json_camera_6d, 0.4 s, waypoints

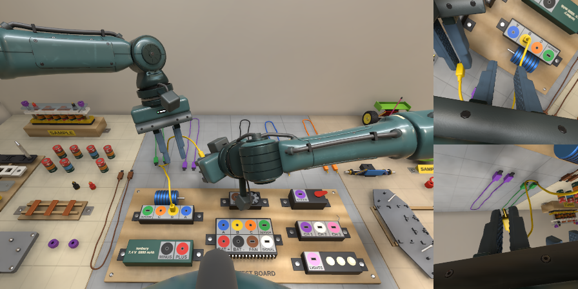R -27 37 522, -47 6 88, -79 42 -45, 10. L -95 23 476, 18 90 41, -94 28 -20, 24. Base. Head 0 43. Camera 1295, 0 -73 -68
{"right": {"position": [-0.027, 0.037, 0.522], "rotation": [0.402, 0.903, 0.152, -0.787, 0.425, -0.447], "gripper": 0.010}, "left": {"position": [-0.095, 0.023, 0.476], "rotation": [0.292, 0.346, -0.892, -0.939, 0.279, -0.200], "gripper": 0.024}, "base": [0.000, 0.000, 0.000], "head": [0.000, 0.752]}

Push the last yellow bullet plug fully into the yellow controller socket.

{"right": {"position": [-0.053, 0.038, 0.521], "rotation": [0.400, 0.904, 0.153, -0.786, 0.424, -0.449], "gripper": 0.000}, "left": {"position": [-0.086, -0.025, 0.487], "rotation": [0.422, 0.097, -0.901, -0.851, 0.386, -0.357], "gripper": 0.024}, "base": [0.000, 0.000, 0.000], "head": [0.000, 0.752]}
